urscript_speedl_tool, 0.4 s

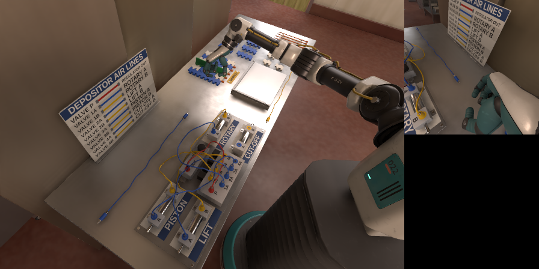R 108 674 802, 12 90 -42, -99 11 -4, 11, tips 17 28 107, 17 65 108, 6 43 74, -10 40 66, -22 39 59. Base. Camera 1688, 6 81 58, 100 -7 0

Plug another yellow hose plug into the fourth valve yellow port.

speedl(in_tool([0.009, -0.008, -0.003, 0.00, -0.01, 0.00]), a=5)
rq_move(226)
set_thumb([0.000, 0.000, 0.000])
set_index([0.000, 0.000, 0.000])
set_middle([0.000, 0.000, 0.000])
set_ring([0.000, 0.000, 0.000])
set_little([0.000, 0.000, 0.000])
set_base([-0.126, 0.150, -0.179])
